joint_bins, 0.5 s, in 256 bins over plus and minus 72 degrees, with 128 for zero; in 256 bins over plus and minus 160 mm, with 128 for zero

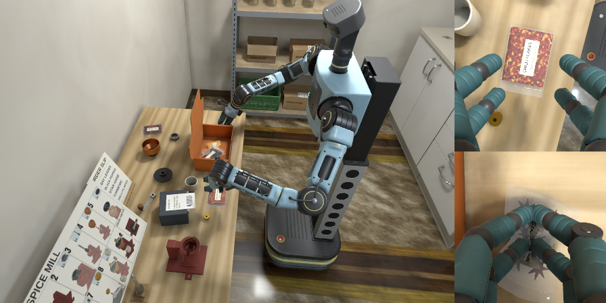R joints 23 42 -45 108 25 -74 137, 510 -202 834, 47 0 -88, 0 -100 0, 0, tips 19 -3 132, 19 7 133, -19 8 133, -19 -9 133. L joints 21 53 -17 98 81 -86 31, 476 288 915, 10 -46 -88, -98 -22 0, 50, tips 19 34 131, 19 -33 131, -19 -33 131, -19 33 131. Torso joints 732. Base. Camera 375 1048 1862, 6 -71 -70, -100 -9 0

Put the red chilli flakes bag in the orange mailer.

133 136 137 151 140 106 132 0 128 128 128 128 128 128 128 128 128 128 128 128 128 128 128 128 128 128 128 117 128 128 128 128 128 128 128 128 128 128 128 128 128 128 128 128
